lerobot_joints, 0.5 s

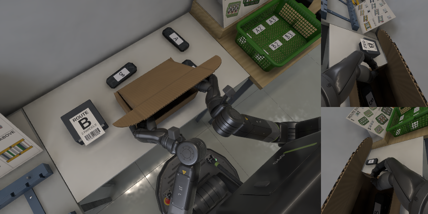R joints 1 13 -45 126 -53 -83 150, 418 -112 140, 92 30 -27, 23 -94 -24, 0, tips 14 41 122, 22 52 122, 7 56 125, -10 43 56, -22 42 51. L joints 0 12 -43 127 -52 -82 149, 418 116 140, 91 -30 -27, -23 -94 26, 0, tips 16 -42 122, 22 -55 123, 8 -57 124, -10 -43 56, -22 -42 51. Torso joints 308. Base. Camera 212 226 812, 24 -25 -94, -61 -79 5
{"right_j1.pos": 1.3, "right_j2.pos": 12.5, "right_j3.pos": -45.0, "right_j4.pos": 126.1, "right_j5.pos": -52.9, "right_j6.pos": -83.5, "right_j7.pos": 150.2, "right_grip.pos": 0, "right_thumb_x.pos": 13.8, "right_thumb_y.pos": 40.6, "right_thumb_z.pos": 122.4, "right_index_x.pos": 22.5, "right_index_y.pos": 52.0, "right_index_z.pos": 122.1, "right_middle_x.pos": 7.2, "right_middle_y.pos": 55.6, "right_middle_z.pos": 125.4, "right_ring_x.pos": -10.0, "right_ring_y.pos": 43.5, "right_ring_z.pos": 55.7, "right_little_x.pos": -22.0, "right_little_y.pos": 42.2, "right_little_z.pos": 50.8, "left_j1.pos": -0.3, "left_j2.pos": 11.8, "left_j3.pos": -42.6, "left_j4.pos": 127.0, "left_j5.pos": -51.8, "left_j6.pos": -81.8, "left_j7.pos": 148.5, "left_grip.pos": 0, "left_thumb_x.pos": 16.2, "left_thumb_y.pos": -42.3, "left_thumb_z.pos": 121.9, "left_index_x.pos": 22.0, "left_index_y.pos": -54.5, "left_index_z.pos": 123.0, "left_middle_x.pos": 7.8, "left_middle_y.pos": -57.2, "left_middle_z.pos": 124.2, "left_ring_x.pos": -10.5, "left_ring_y.pos": -42.5, "left_ring_z.pos": 56.0, "left_little_x.pos": -21.9, "left_little_y.pos": -41.7, "left_little_z.pos": 51.3, "t1.pos": 308.5, "forward.pos": 0.0, "left.pos": 0.0, "turn_left.pos": 0.0}

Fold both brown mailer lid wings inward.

{"right_j1.pos": 1.4, "right_j2.pos": 12.7, "right_j3.pos": -44.8, "right_j4.pos": 126.2, "right_j5.pos": -50.8, "right_j6.pos": -83.1, "right_j7.pos": 149.4, "right_grip.pos": 1, "right_thumb_x.pos": 13.9, "right_thumb_y.pos": 38.9, "right_thumb_z.pos": 122.6, "right_index_x.pos": 22.6, "right_index_y.pos": 53.4, "right_index_z.pos": 122.2, "right_middle_x.pos": 7.4, "right_middle_y.pos": 57.1, "right_middle_z.pos": 125.5, "right_ring_x.pos": -10.1, "right_ring_y.pos": 43.7, "right_ring_z.pos": 55.6, "right_little_x.pos": -21.7, "right_little_y.pos": 42.2, "right_little_z.pos": 50.7, "left_j1.pos": -0.1, "left_j2.pos": 11.9, "left_j3.pos": -42.6, "left_j4.pos": 127.0, "left_j5.pos": -50.4, "left_j6.pos": -81.6, "left_j7.pos": 147.9, "left_grip.pos": 1, "left_thumb_x.pos": 16.2, "left_thumb_y.pos": -40.6, "left_thumb_z.pos": 122.1, "left_index_x.pos": 22.1, "left_index_y.pos": -55.9, "left_index_z.pos": 123.2, "left_middle_x.pos": 7.9, "left_middle_y.pos": -58.7, "left_middle_z.pos": 124.3, "left_ring_x.pos": -10.7, "left_ring_y.pos": -42.8, "left_ring_z.pos": 55.8, "left_little_x.pos": -21.5, "left_little_y.pos": -41.7, "left_little_z.pos": 51.2, "t1.pos": 308.4, "forward.pos": -0.2, "left.pos": 0.1, "turn_left.pos": 0.0}
